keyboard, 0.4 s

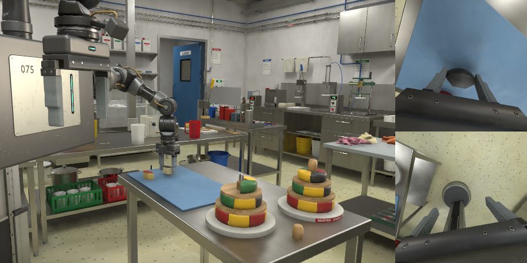R -192 56 524, 0 100 0, -29 0 -96, 110. L -131 396 1411, 0 100 0, 80 0 -60, 63. Base. Camera 439, 0 15 99, 100 -2 0

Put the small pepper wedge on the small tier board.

L> d50 r32 s87 q13 x3
